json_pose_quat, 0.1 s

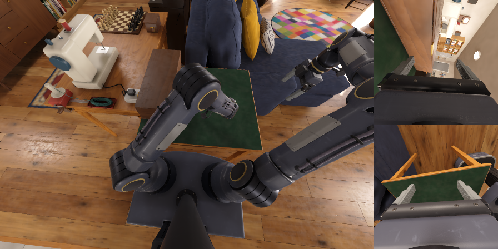R 505 -442 182, 1 21 -98, -100 7 0, 110. L 474 34 149, 53 84 -11, -1 14 99, 110. Base. Head 6 64. Camera 34 4 656, 43 5 -90, 10 -99 0
{"right": {"position": [0.505, -0.442, 0.182], "rotation": [0.076, -0.677, 0.729, 0.070], "gripper": 0.110}, "left": {"position": [0.474, 0.034, 0.149], "rotation": [0.211, 0.175, 0.725, 0.632], "gripper": 0.110}, "base": [0.000, 0.000, 0.000], "head": [0.101, 1.122]}

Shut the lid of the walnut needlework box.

{"left": {"position": [0.462, 0.021, 0.167], "rotation": [0.229, 0.170, 0.756, 0.589]}}
